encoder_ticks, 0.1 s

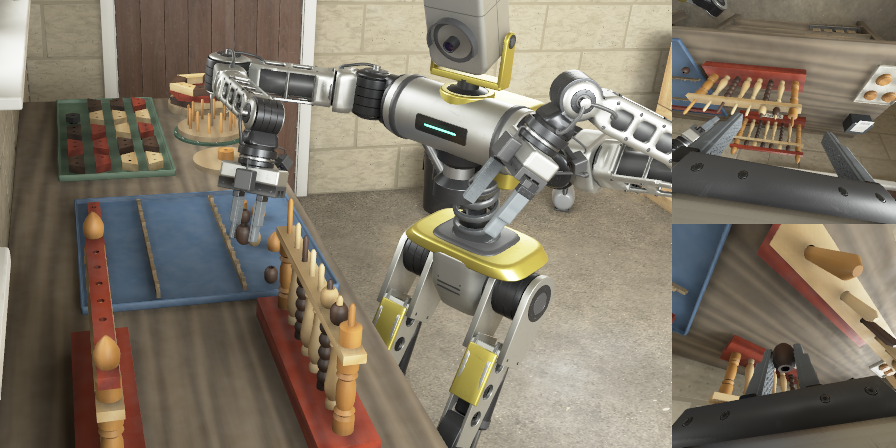R joints 97 49 -91 115 81 -76 46, 460 -146 226, 33 15 -93, -39 92 1, 27. L joints -16 100 52 122 117 -81 4, 367 274 395, 41 -34 -85, 64 77 0, 110. Torso joints 394. Base. Camera 1392 913 918, -67 -61 -43, -69 72 6
3147,2603,1009,3362,2970,1184,2568,27,1860,3189,2638,3432,3374,1125,2089,110,394,0,0,2048

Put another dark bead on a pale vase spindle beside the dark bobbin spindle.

3166,2463,1029,3303,2973,1148,2658,0,1860,3188,2637,3432,3374,1125,2088,110,394,0,0,2048
